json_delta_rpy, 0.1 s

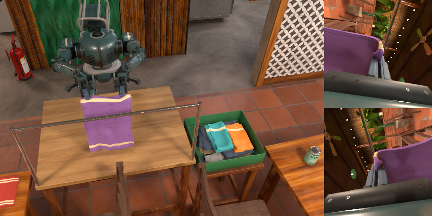R 803 -86 1214, 99 16 0, 0 -1 -100, 5. L 807 86 1207, 99 -17 -2, 1 -1 100, 4. Base. Camera 1986 23 2242, -70 16 -69, 21 98 1

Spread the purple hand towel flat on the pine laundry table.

{"right": {"grip": 0.00}, "left": {"grip": 0.01}}
